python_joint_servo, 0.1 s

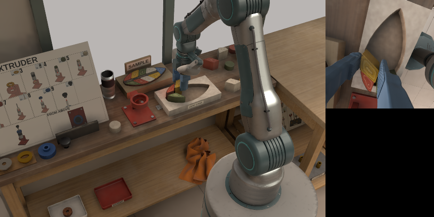R joints 26 26 112 1 43 -94, 473 -214 63, -1 1 -100, -92 38 2, 39. Torso joints 87. Base. Camera -193 740 1049, 45 -56 -69, -77 -64 2
arm.servo_j([0.454, 0.447, 1.954, 0.010, 0.755, -1.639])
arm.gripper.move(0.039)
torso.move(0.087)
base.move(0.000, 0.000, 0.000)

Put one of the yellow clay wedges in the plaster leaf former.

arm.servo_j([0.454, 0.454, 1.960, 0.010, 0.740, -1.638])
arm.gripper.move(0.027)
